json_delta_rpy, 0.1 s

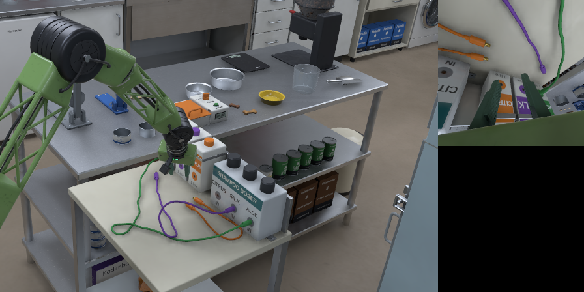R 911 61 90, 35 22 -91, -54 84 -1, 40. Base. Camera -179 -986 1053, 67 55 -49, 67 -74 9

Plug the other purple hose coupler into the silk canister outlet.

{"arm": {"position": {"x": -0.9, "y": 24.4, "z": -5.3}, "rotation": {"roll": 0.1, "pitch": -0.1, "yaw": 5.1}, "grip": 0.40}}
